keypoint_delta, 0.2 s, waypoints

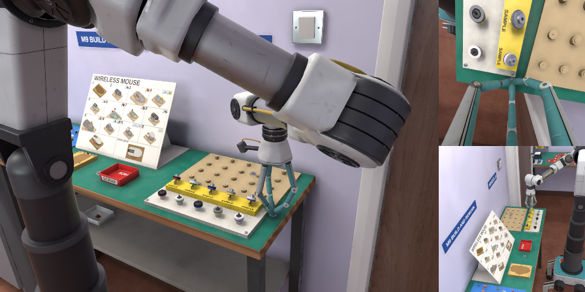R 116 527 773, 0 100 0, 77 0 64, 0, tips 0 -6 199, 6 4 199, -4 3 199. Camera 545, -2 40 92, 100 5 0

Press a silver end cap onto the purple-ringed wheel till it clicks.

R490467495497501498504501504t500510496i486492494m512493494
